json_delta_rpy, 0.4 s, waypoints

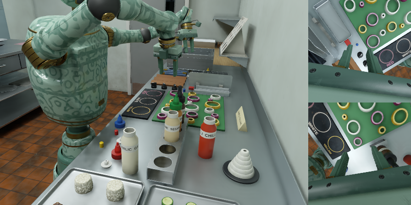R 473 21 1119, 4 18 -98, 97 -25 -1, 56. L 512 442 1144, 22 -23 -95, -70 -71 1, 34. Base. Camera 658 -930 1387, -23 89 -39, 97 26 2

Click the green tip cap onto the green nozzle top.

{"right": {"position": {"x": 0.5, "y": -0.4, "z": -0.2}}, "left": {"position": {"x": 0.5, "y": -0.4, "z": -0.1}}, "base": {"forward": -0.2, "left": 92.7, "turn_left": 0.0}}
